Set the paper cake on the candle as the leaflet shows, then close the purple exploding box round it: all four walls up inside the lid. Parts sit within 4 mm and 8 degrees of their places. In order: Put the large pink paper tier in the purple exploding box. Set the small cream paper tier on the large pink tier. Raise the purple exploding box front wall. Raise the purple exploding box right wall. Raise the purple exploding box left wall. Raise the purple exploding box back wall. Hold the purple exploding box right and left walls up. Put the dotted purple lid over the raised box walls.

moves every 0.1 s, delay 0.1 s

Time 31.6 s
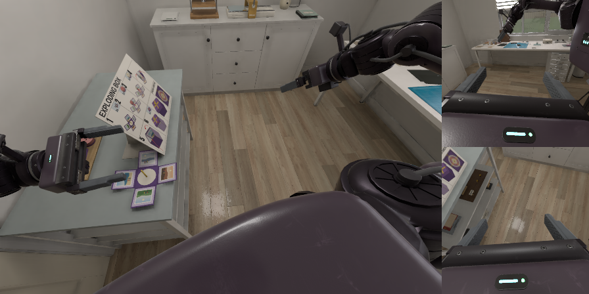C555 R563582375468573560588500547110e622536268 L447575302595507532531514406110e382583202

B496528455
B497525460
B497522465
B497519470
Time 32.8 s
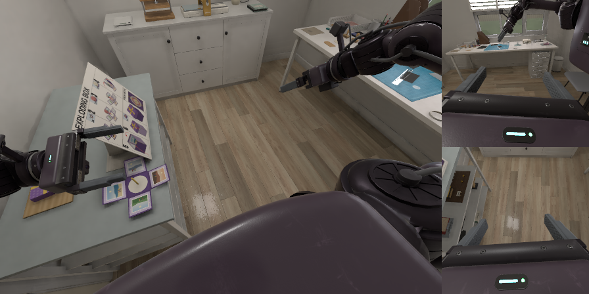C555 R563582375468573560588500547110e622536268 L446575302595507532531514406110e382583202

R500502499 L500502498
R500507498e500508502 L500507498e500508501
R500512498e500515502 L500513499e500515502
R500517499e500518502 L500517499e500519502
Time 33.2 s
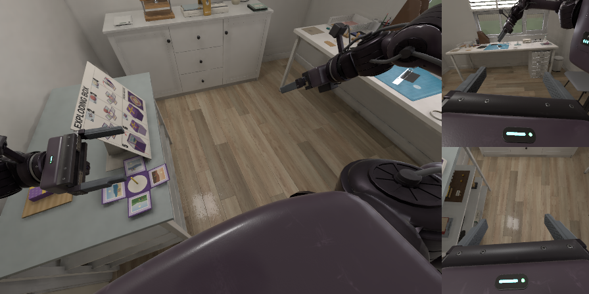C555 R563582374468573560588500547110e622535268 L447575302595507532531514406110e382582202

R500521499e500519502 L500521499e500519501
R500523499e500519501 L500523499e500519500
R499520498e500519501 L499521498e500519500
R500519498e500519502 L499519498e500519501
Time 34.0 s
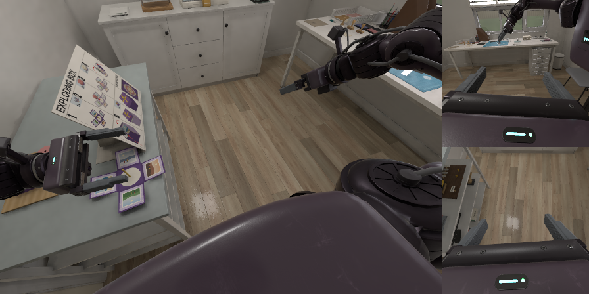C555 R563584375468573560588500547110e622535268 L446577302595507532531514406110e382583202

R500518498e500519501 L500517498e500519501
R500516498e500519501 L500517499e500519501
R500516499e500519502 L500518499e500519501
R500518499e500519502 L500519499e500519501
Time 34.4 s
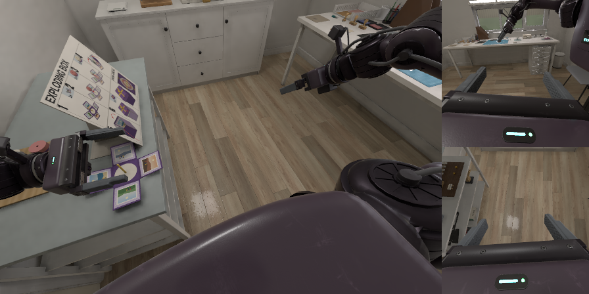C555 R563584375468573560588500547110e622536268 L447577302595507532531514406110e382584202

R500519499e500519502 L500518499e500519501
R500517499e500519502 L500517498e500519501
R500517499e500519502 L500517498e500519501
R500517498e500519501 L500518499e500519501
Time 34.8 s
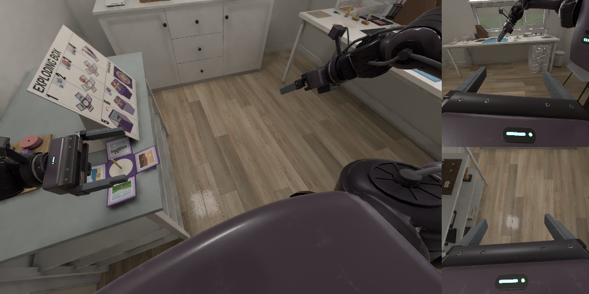C555 R563584375468573560588500547110e622536268 L447577302595507532531514406110e382584202

R500518498e500519501 L500518499e500519501
R500516499e500519502 L499516499e500519501
R500511499e500518503 L500511499e499518502
R500505499e500511502 L500505499e499510502
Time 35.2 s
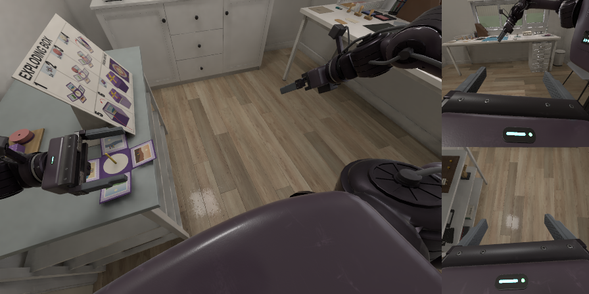C555 R563583375468573560588500547110e622535268 L446576302595507532531514406110e382582202

hold
L500500498
hold
hold
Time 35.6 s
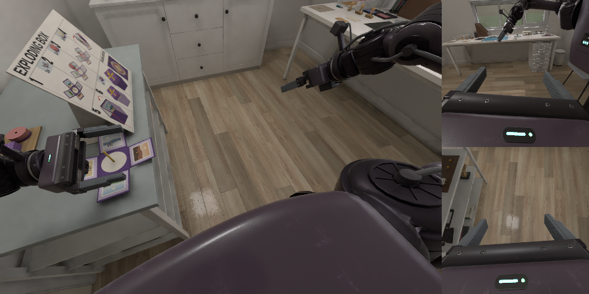C555 R563582375468573560588500547110e622536268 L447575302595507532531514406110e382583202

L499500499500499500460
L492501502498496500500
L484503505496492500500
L476504509494488500500
L471505511492485501500
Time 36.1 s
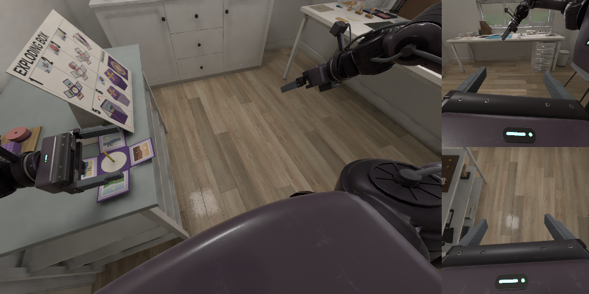C555 R563582375468573560588500547110e622536268 L443575304592508537537511408110e382582199

L468506512492484501500
L468506512492484500500
L468506512492484500500
L469506512492484501500
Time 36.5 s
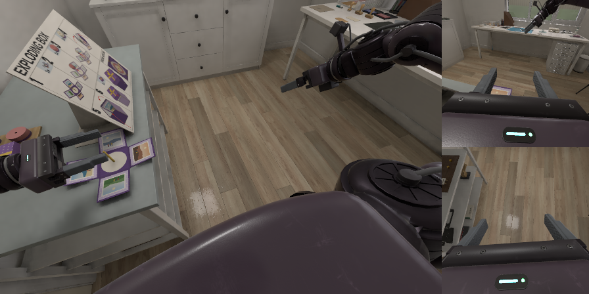C555 R563582375468573560588500547110e622536268 L429578309581515557557500418070e382580193

L468505511493484501500e502499493
L468506511493484501500
L468507511492484500500
L468506511492483500500
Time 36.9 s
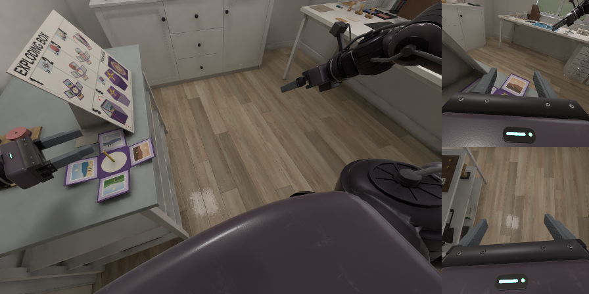C555 R563582375468573560588500547110e622536268 L413582316563524574578491438070e382578189

L468506510492483501500
R500499499 L468506509492484501500
L467506510492484501500
L467506510492484501500
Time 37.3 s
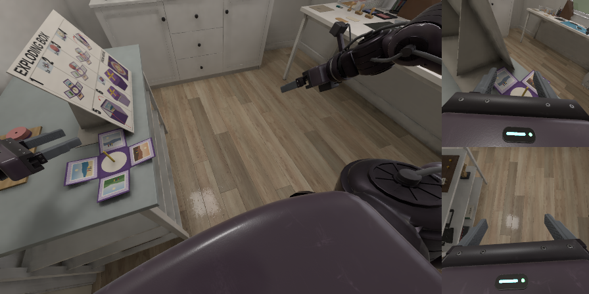C555 R563582375468573560588500547110e622536268 L400584320545533583589485458070e382576189

L467506509492484501500
L468506508492484500500
L468506508492484500500
L468506509492484501500
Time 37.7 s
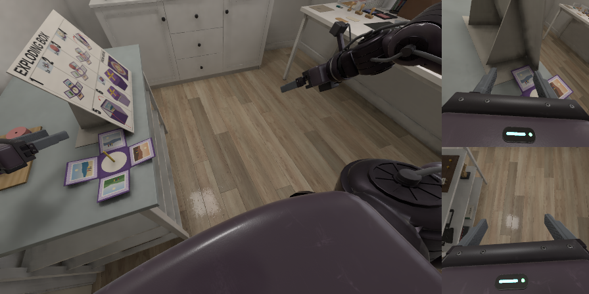C555 R563582375468573560588500547110e622536268 L383587325521546586597481486070e380575194

L468506508492484501500
L468506508492484501500
L467506507492484501500
L468505507492484501500
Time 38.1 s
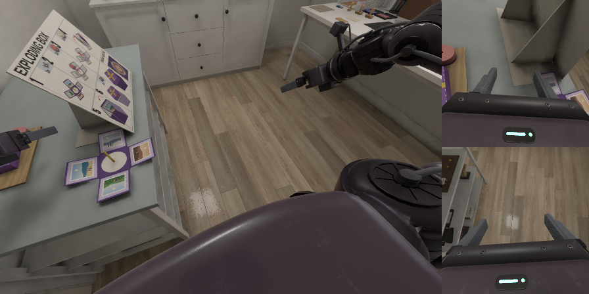C555 R563582375468573560588500547110e622536268 L371590329502555583598482510070e379576201

L468505507492484501500
L468506507492484500500
L468506506492484500500
L468505506492484501500
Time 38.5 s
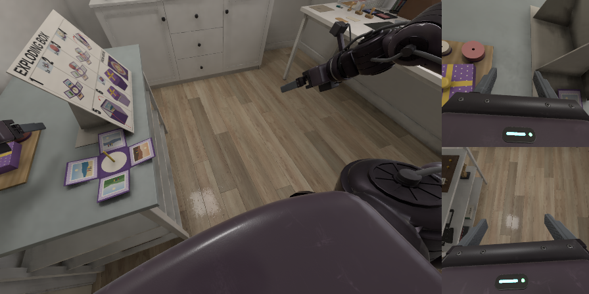C555 R563582375468573560588500547110e622536268 L356593332482565574592485535070e378576213

L469505506491483501500
L469505506491483501500
L469505506492484501500
L469505505493485501500
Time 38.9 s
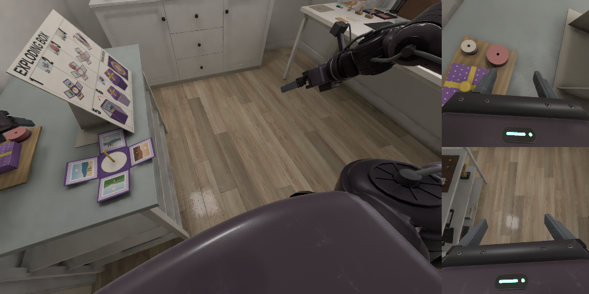C555 R563582375468573560588500547110e622536268 L341596335465574558581492559070e378573227

L474504503494487501500
L481503502495489500500
L490502501497494500500
hold
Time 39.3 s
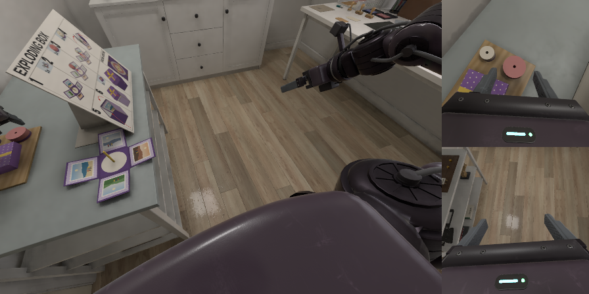C555 R563582374468573560588500547110e622536267 L330598337455579542567499574070e381568239

hold
hold
L500499499
hold
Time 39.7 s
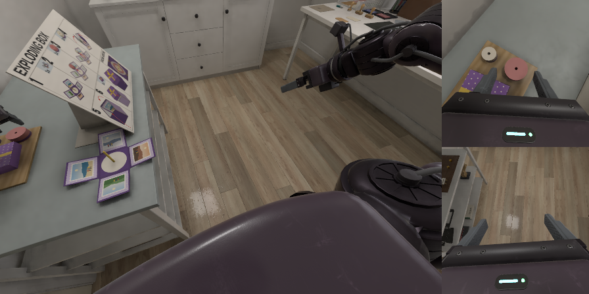C555 R563582374468573560588500547110e622536267 L329598337454579540566500575070e381567240

hold
L500498498
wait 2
L501500499
hold
L499503501
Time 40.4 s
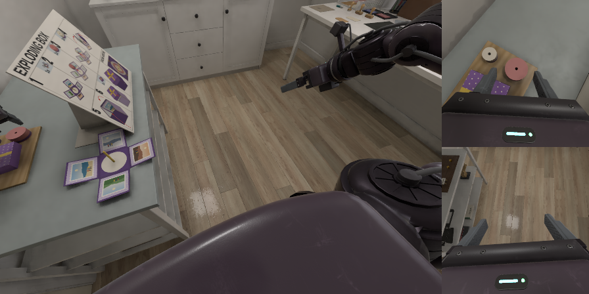C555 R563582374468573560588500547110e622536267 L329598337454579541566500575070e381567240

L497508503500499500500
L496513505
L494517507
L493518506
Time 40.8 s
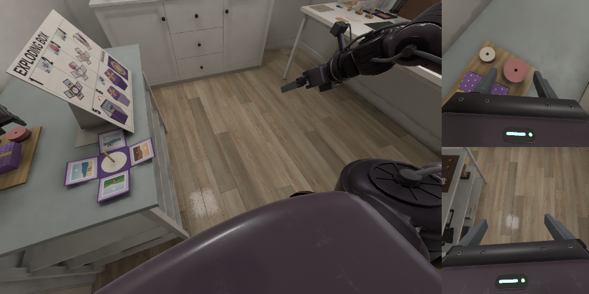C555 R563582374468573560588500547110e622536267 L328603339454579540566500576070e382568242

L494517505501500501500
L495513504
L496508502
L498504501
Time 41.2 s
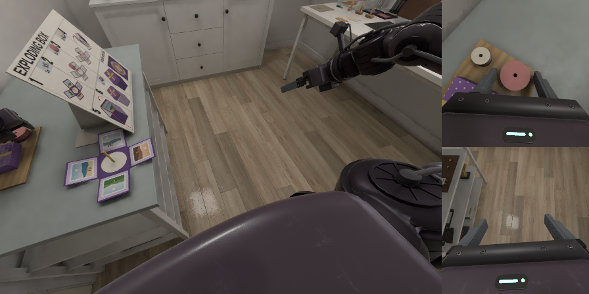C555 R563582374468573560588500547110e622536267 L325610342453579540565500576070e383569243

hold
hold
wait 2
L500499499500500500497
hold
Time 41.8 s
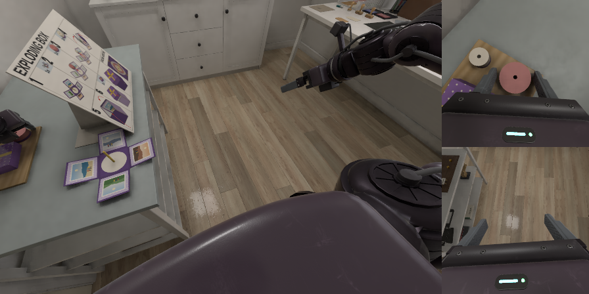C555 R563582374468573560588500547110e622536267 L324610342453578540566500576070e383569243

hold
hold
L500499498500500500497
hold
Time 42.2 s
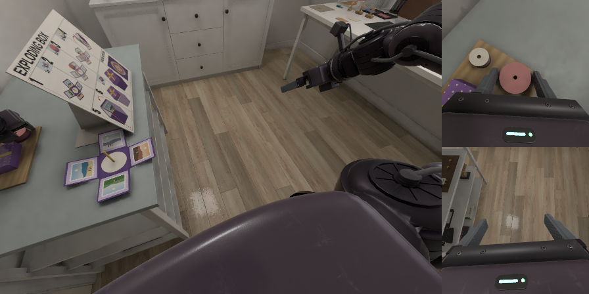C555 R563582374468573560588500547110e622536267 L324610342453579540566500575064e383569243

L500499499500500500497
hold
L501499499500500500497
hold
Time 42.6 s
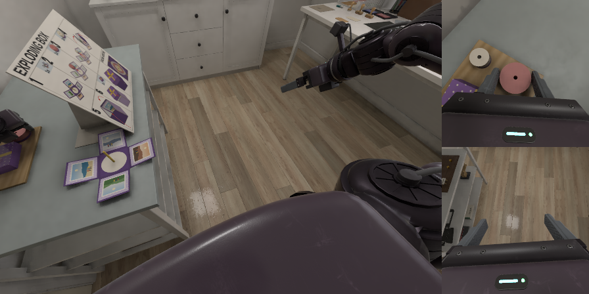C555 R563582374468573560588500547110e622536267 L324610342453579540566501575058e383569243

L500500499501500500497
L500500499
L500499498500500500497
hold
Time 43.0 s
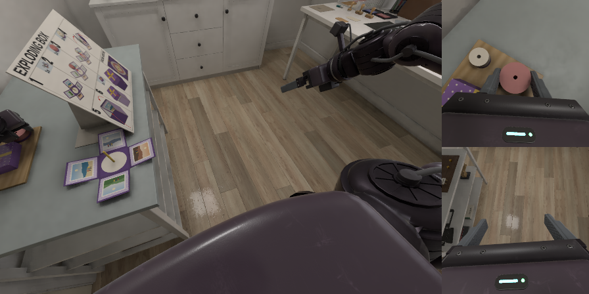C555 R563582374468573560588500547110e622536267 L324610342453578541566500575054e383570243

L500499499
hold
L501492499
L501480499
L506469497500501500500
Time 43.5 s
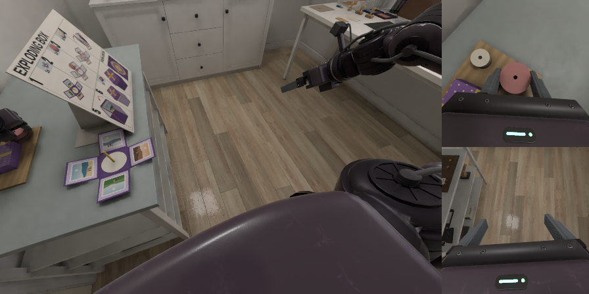C555 R563582374468573560588500547110e622536267 L325608342453578540566500576054e383569243

L517464495500502499500
L529471491500503499500
L540485488500504500500
L544496487500504500500e501515493
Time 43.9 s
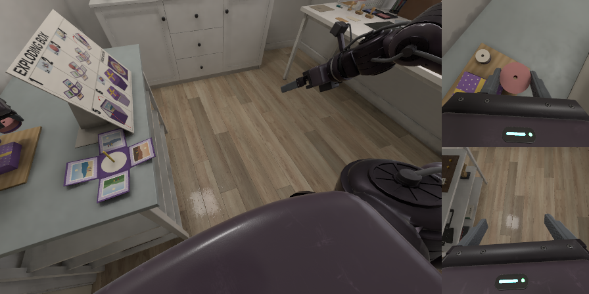C555 R563582374468573560588500547110e622536267 L334595340455578543568500573054e382566242

L542500488499504500500e501513494
L541500489500504500500e493493487
L544500488500504500500e487474482
L547502486499504499500e487468482
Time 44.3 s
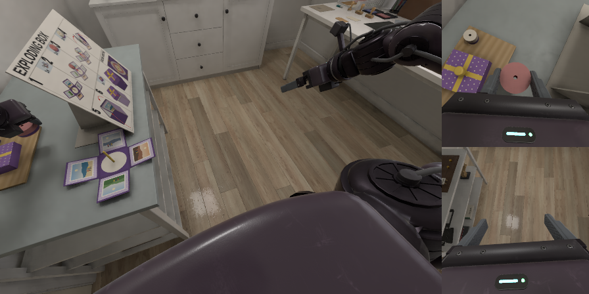C555 R563582374468573560588500547110e622536267 L353594335457578546573500569054e380569236

L549503485499504499500e491469487
L549503485499504499500e495472493
L549503485499504499500e497472497
Re500499502 L549502485499504499500e500472501
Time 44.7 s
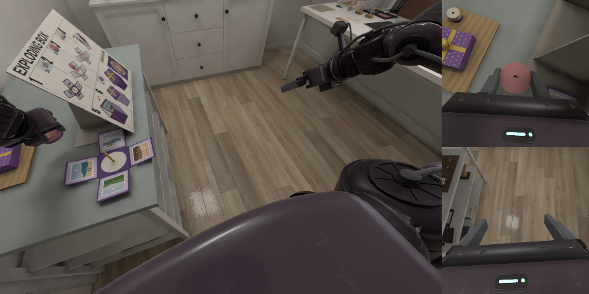C555 R563582374468573560588500547110e622536268 L375595330460578548577501564054e376555230

L549501485500504499500e502473506
L550502486500504499500e504472508
L550501486499505499500e507471513
L547501486499504499500e509471515
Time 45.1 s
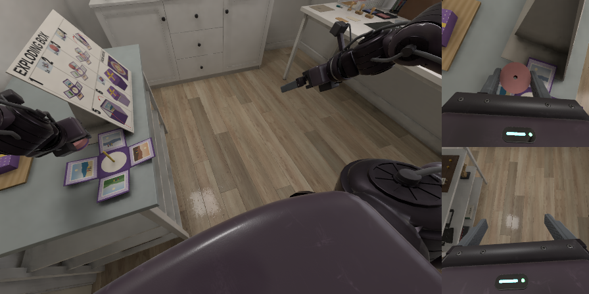C555 R563582375468573560588500547110e622536268 L397596324463578550581500559054e376543232

L539501488500503499500e511473515
L530501490500503500500e510477512
L516500494e507486508
hold
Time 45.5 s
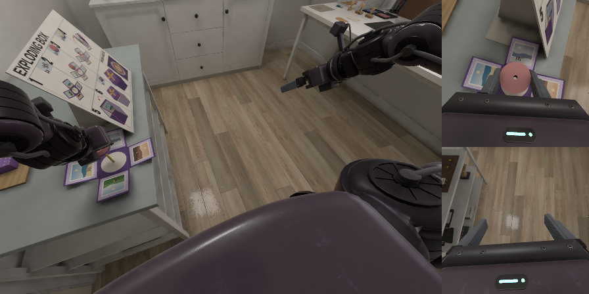C555 R563582375468573560588500547110e621536268 L413596320466578552583500555054e381530238

L500500499
hold
hold
L501501498
L502503497e502496501
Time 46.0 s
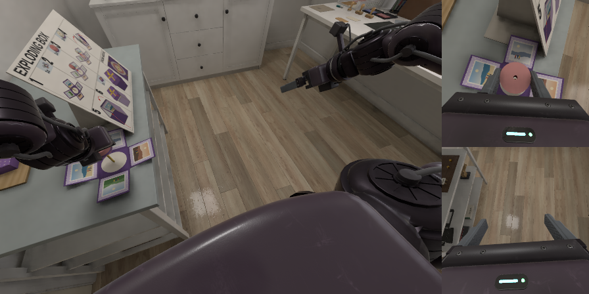C555 R563582375468573560588500547110e622536268 L413596320466578552584500555054e381530238

L501504498e503493501
L500505499e502495501
L500507499e501497501
L499510499e502499503
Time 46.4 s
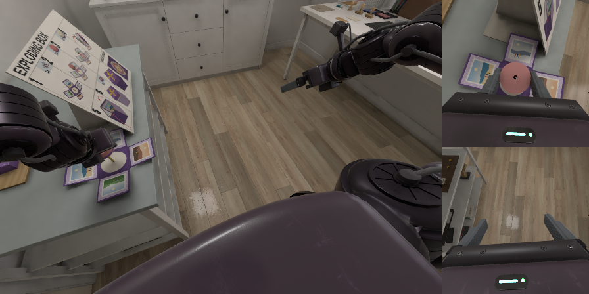C555 R563582375468573560588500547110e621536268 L413598319466578552584500555054e382528239

L500515499e502497503
L500521498e504497506
L499521498e504497506
L499519499e502501506
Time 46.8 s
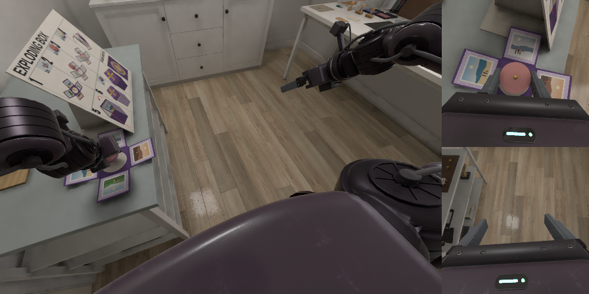C555 R563582375468573560588500547110e622536268 L413607319466579552584500555054e383526241

L500513499
L500507498
L500503498
hold
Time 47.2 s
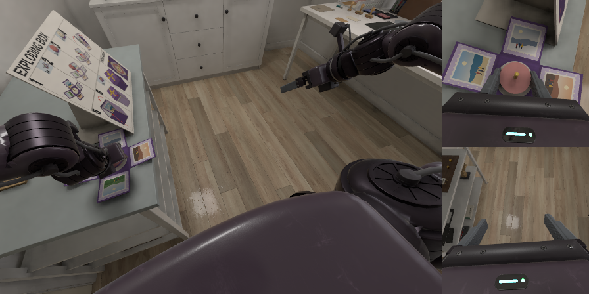C555 R563582374468573560588500547110e622536268 L413612319466578552584500555054e383527242

hold
hold
L500499499500500500516
hold
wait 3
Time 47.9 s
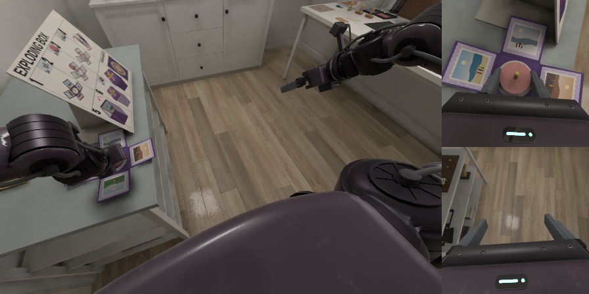C555 R563582375468573560588500547110e622536268 L414612319466579552584500555062e383528242

hold
L500492497
L503480494
L500469493500499500500e505479490
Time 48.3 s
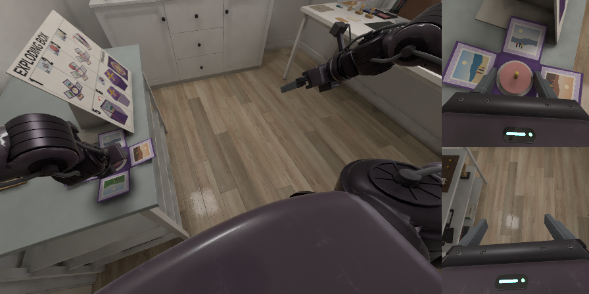C555 R563582374468573560588500547110e622536267 L414610318466579552584500555070e383526241

L491462495500497500500e505474484
L477467501500496500500e498489481
L462482511501495500500
L452494517501495501500
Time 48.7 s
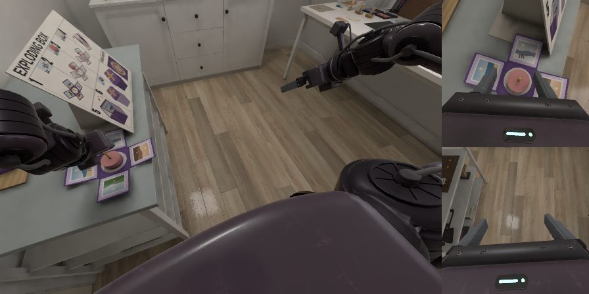C555 R562582375468573560588500547110e621536268 L409596318464578551582500558070e383519235

L450499519501496501500
L451500517501495501500
L451499515501495501500
L451499514501495501500e498504499
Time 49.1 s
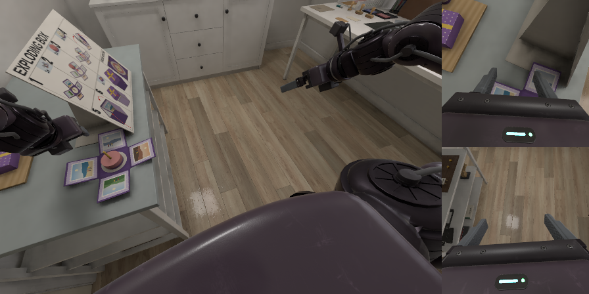C555 R563582375468573560588500547110e622536268 L388595326459578548577500564070e381524230

L449501512501495501500
L449500510501495501500
L448501506501495501500
L448501503501495501500
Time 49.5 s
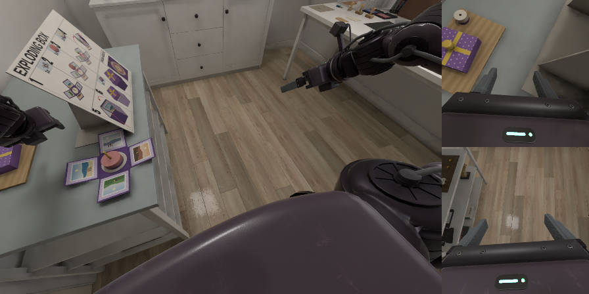C555 R563582374468573560588500547110e622536267 L362595332454577545571501570070e379527229

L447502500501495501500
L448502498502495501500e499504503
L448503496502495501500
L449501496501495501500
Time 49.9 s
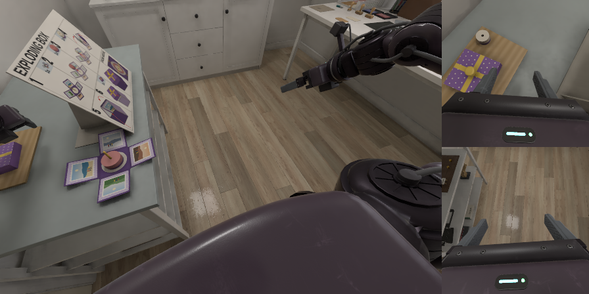C555 R563582374468573560588500547110e622536267 L342597332451576543566501575070e379529230

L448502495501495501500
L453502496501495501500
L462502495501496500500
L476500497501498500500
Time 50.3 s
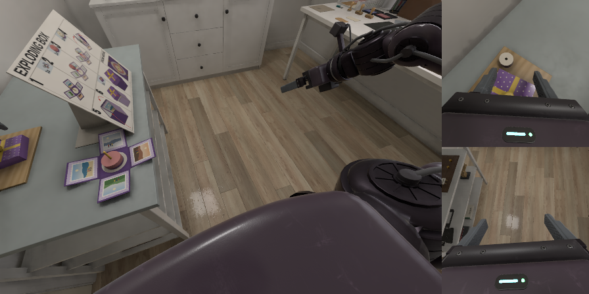C555 R563582374468573560588500547110e622536267 L319598331447575539560500580070e379532233

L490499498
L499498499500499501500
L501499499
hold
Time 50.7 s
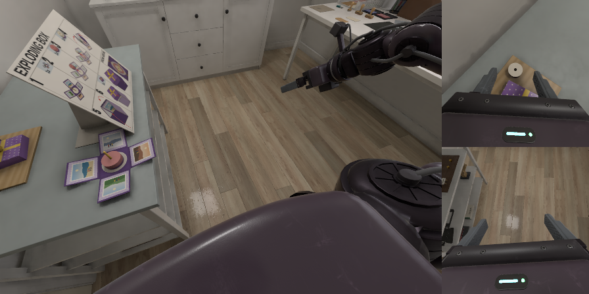C555 R563582374468573560588500547110e622536267 L312598330446575539558500581070e379534235

L499503500500500500497
L497508502
L495514504
L493517506
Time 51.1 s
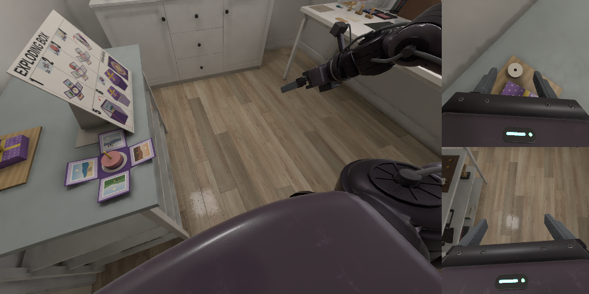C555 R563582374468573560588500547110e622536267 L312600331446575538558500581070e379535237

L492517505501500500497
L492516505
L494512503500500500497
L497508502
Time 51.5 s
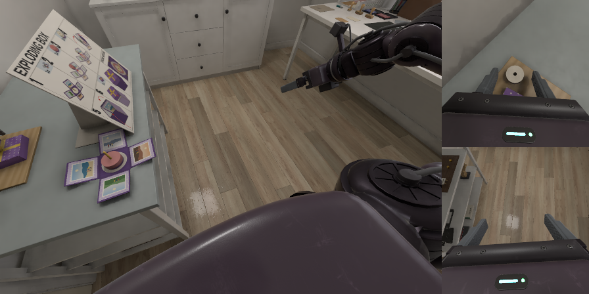C555 R563582374468573560588500547110e622536267 L308608334446574539558500581064e381540242

L498504501500500501497
hold
L500499499500500500497
hold
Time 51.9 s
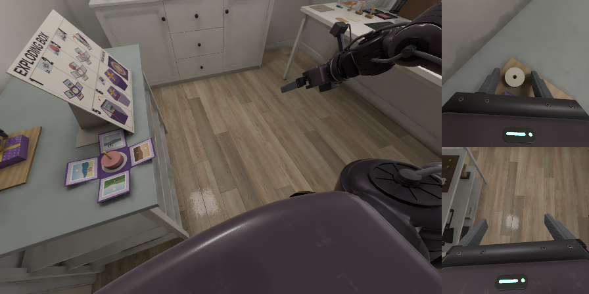C555 R563582374468573560588500547110e622536267 L307610335445574539558500581055e381541244

L501499499501500500497
hold
L500499498500500500500
L500499498500500500497
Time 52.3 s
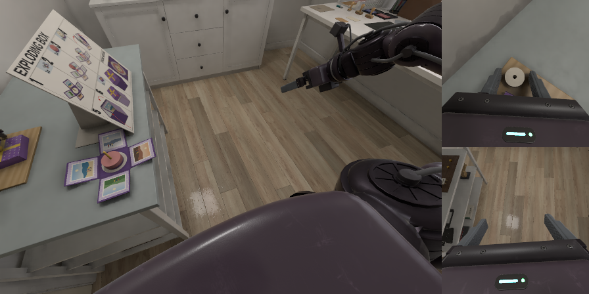C555 R563582374468573560588500547110e622536267 L307610335445574539558500581052e381541244

hold
L501499499500500500497
hold
L500500499500500500497
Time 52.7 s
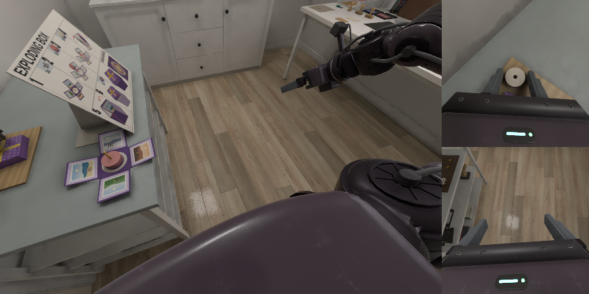C555 R563582374468573560588500547110e622536267 L307610335445574539558500581046e381541244

hold
L501499499500500500497
L501499499
L500499499500500500497
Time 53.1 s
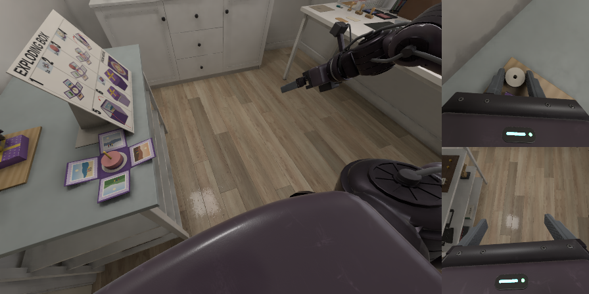C555 R563582374468573560588500547110e622536267 L307610335445574539558500581040e381541244

hold
L501499499500500500497
hold
L500499498500500500497
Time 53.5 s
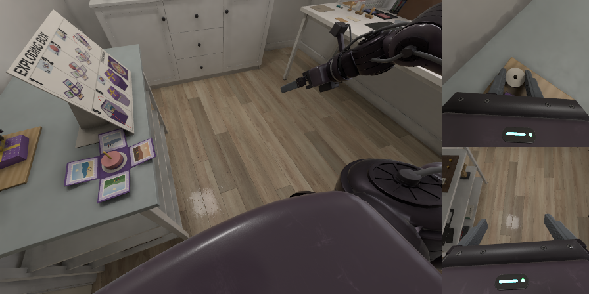C555 R563582374468573560588500547110e622536267 L307610335446574539558500581035e381541244

hold
R494499498501498501500 L500492499
R484499497501494503500 L500479499501501500500
R474500495502490505500 L508469498501502500500
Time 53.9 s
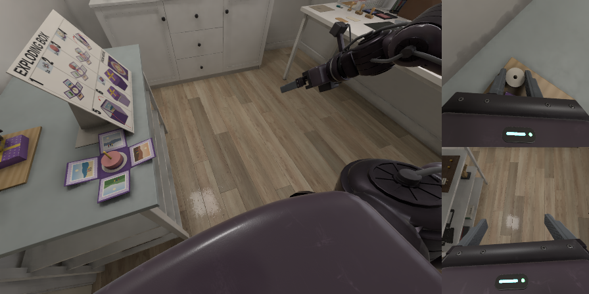C555 R561582374466572560587500549110e622536268 L307608335446574539558500581034e381539243

R465500494502487507500 L520464496500504500500
R460499492502485507500 L532471494500506500500
R459500492503484508500e500509514 L543486492500507500500
R458500491503484508500e500509515 L550497492500507500500
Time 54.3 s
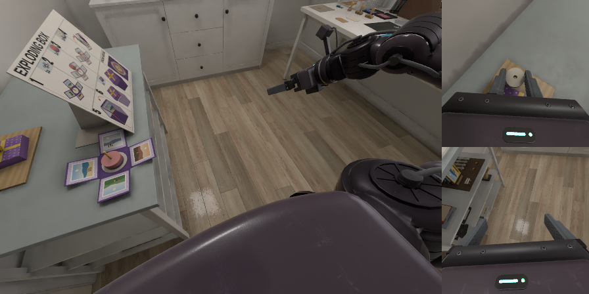C555 R545582372447567553575507566110e622539271 L317595333448574543564500577034e378532231

R457500490503485508500e499507517 L552500492500507500500
R456501488503485508500e499509519 L552501491499507499500
R455501486503484508500 L552501491499507499500
R455501484503484508500 L553501491500507500500e499497487
